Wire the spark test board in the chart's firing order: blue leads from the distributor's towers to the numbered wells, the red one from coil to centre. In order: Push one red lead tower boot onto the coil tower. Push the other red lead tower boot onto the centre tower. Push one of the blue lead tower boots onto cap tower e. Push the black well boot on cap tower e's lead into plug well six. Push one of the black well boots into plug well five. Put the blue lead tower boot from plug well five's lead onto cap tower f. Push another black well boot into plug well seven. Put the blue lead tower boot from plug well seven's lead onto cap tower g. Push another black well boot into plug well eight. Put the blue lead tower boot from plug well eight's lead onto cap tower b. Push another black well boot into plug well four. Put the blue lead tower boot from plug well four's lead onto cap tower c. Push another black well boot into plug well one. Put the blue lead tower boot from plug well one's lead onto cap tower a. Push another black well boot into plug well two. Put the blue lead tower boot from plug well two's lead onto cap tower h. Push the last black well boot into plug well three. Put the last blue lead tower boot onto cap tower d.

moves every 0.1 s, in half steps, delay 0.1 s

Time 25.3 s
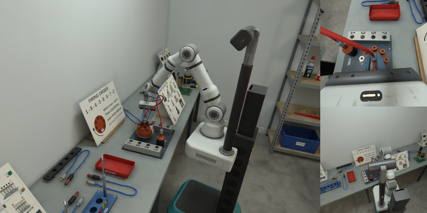C527 R487696576488574434402500518017e548581590

R500514500
R500514500
R500510500501500498500
hold
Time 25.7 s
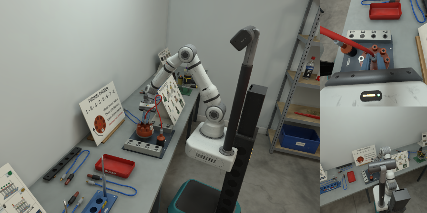C527 R487698576488574434402500517017e546582591

hold
R500514500
R498524499
R500530497
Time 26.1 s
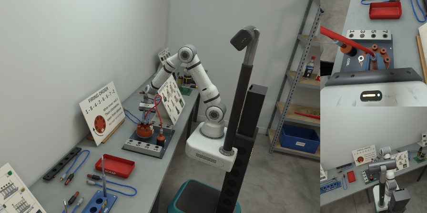C527 R487699576489574434402501517017e545582591

R499534494
R499532494
R499524494
R500512497
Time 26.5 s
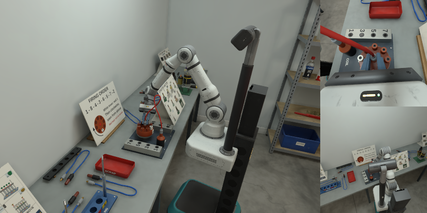C527 R487701576488574434402500517017e544583592

R500502500
R500498500
hold
hold
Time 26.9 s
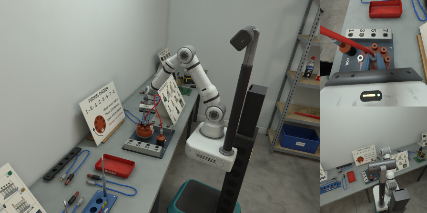C527 R487701576489574434402500517017e545583591

R500498500500500500510
R500498500500500500509
hold
R500500500
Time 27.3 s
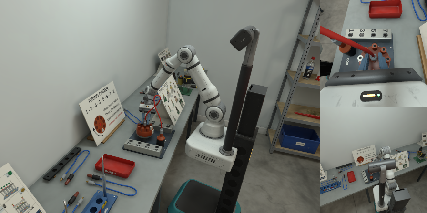C527 R487700576489574434402500517026e545583591

hold
R500498503
R502492507
R503482515
R503472525
R505460536
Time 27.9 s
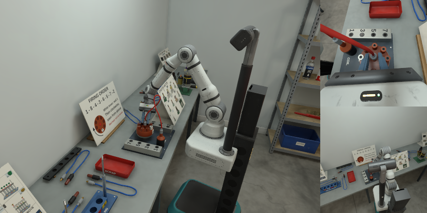C527 R487698578489574434402500517026e547582592

R507452543
R509444547
R503442552500502500500
R473450552501514508500
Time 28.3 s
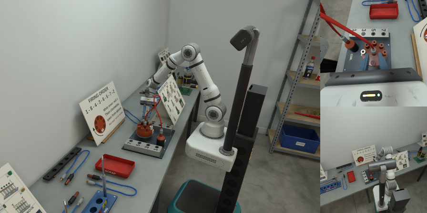C527 R489688587488575434402500518026e554578593

R436462551503530520505
R405470558504546528500
R393470572504556531500
R393470587504562531500
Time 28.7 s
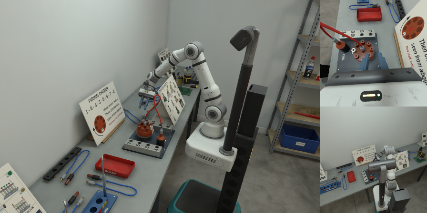C527 R475680599464572441409487540031e556577595

R400470598505566526500
R413472607507568523500
R424476616507568520500
R439482622507570513500
